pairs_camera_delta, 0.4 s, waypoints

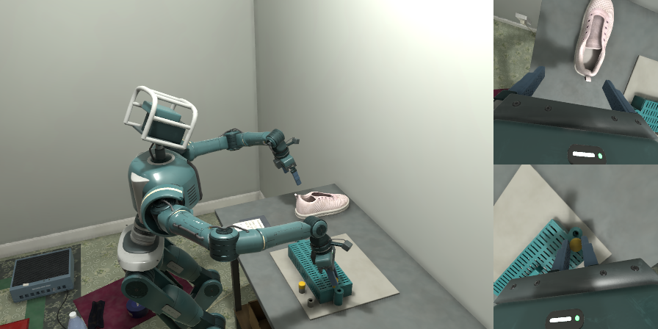R 288 375 1477, 36 87 35, -23 44 -87, 22. L 196 50 1949, 38 75 54, 37 41 -84, 110. Base. Camera 1133, -4 -89 -46

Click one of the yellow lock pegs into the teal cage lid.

R: position x=+17 y=+12 z=+2 rotation rx=-0.1 ry=+0.0 rz=-0.1 grip=-22 | L: position x=+0 y=+0 z=+0 | base forward=+0 left=+0 turn_left=+0.0
